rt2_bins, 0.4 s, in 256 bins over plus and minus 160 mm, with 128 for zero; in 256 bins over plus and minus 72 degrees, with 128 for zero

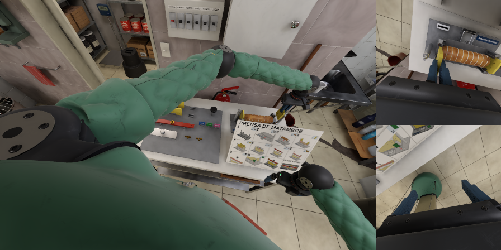R 411 -306 162, 0 0 -100, 0 -100 0, 110. L 873 -242 187, 1 0 -100, -35 94 0, 7. Base. Head 29 57. Camera 125 24 856, 47 26 -84, 48 -88 -1

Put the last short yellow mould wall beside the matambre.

0 128 129 128 128 128 128 0 128 128 124 128 128 127 255 128 128 128 128 128
